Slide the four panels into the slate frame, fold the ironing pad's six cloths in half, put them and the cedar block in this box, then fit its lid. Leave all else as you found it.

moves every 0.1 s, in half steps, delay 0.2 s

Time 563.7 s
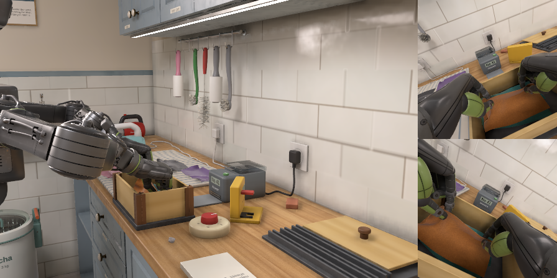C510 R465587525514594530586474543000t515540623i518553624m507545563r490543556l478542551e441534424 L450580549529593476411516456000t516460623i516446624m507455563r490457556l478458551e377540618

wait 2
Rt501510496i500490496r499500501 Lt500488495i502512495m500500501l500500501
Rt501502499i499498499m500499504r500498503l501499503 Lt500498498i501503498m500501504r500502504l500500502
Rt500491501i498509501m499499508r500499505l501498507 Lt499509501i499492501m499501509r500504505l501503505
Rt500487502i498514502r500498505l500498505 Lt499514501i499487501m499501506r500502508l501503507
Rt500487502 Lt499514502i499488502m500500503
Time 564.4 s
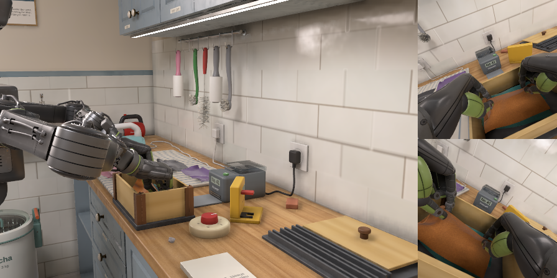C510 R465587525514594530586474543000t515536623i516558624m506544569r490542560l479540556e441534424 L451580549529593476412516456000t516464623i516441625m506456569r490460560l479460555e377540618

Rt500493501m500500502r500500502l500500502 Lt499507501m500500502l500500504
Rt500498500i500502500m500500502r500500502 Lt500502500r500500502
Rm500500502r500500502 Li499500500m500500502
Rm500500502r500500502l501500501 Lm500500502
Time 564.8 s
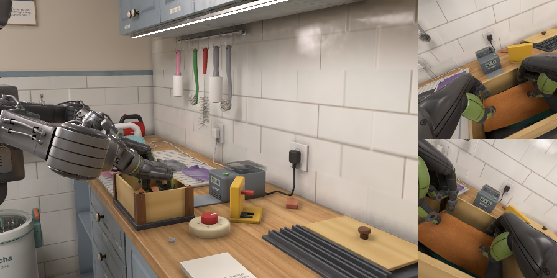C510 R465587525514594530586474543014t515526624i515567626m506544572r490541563l478540558e441534424 L451580549529593476412516456015t515474624i516432626m506456572r490460565l479461560e377540618

Rr500500502 Lm500500502
Rm500500501l500500501
Rr500499501
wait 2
R496492501498500502500 L498492500
R496484503499500504500 L498486502500500502500
R496472503499500504500 L496478503501500504500
